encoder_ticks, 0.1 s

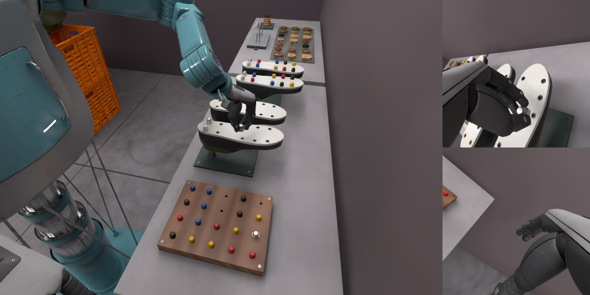R joints 30 35 -29 137 24 -107 46, 407 -197 240, 0 0 -100, 100 0 0, 96, tips 15 -12 123, 21 106 124, 4 106 125. L joints 71 48 -87 105 39 -98 118, 486 309 163, 1 0 -100, -51 -86 0, 9, tips 15 -33 124, 25 -58 126, 6 -57 125. Torso joints 401. Base. Camera 627 -218 586, -26 68 -68, 94 34 -1
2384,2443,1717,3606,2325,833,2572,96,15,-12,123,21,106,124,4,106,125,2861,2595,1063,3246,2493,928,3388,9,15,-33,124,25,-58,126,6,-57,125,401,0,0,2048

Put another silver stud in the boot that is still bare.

2384,2443,1716,3606,2325,833,2572,96,15,-12,123,21,106,124,4,106,125,2833,2636,1119,3258,2561,810,3537,0,18,-46,120,22,-50,123,6,-52,123,401,0,0,2048
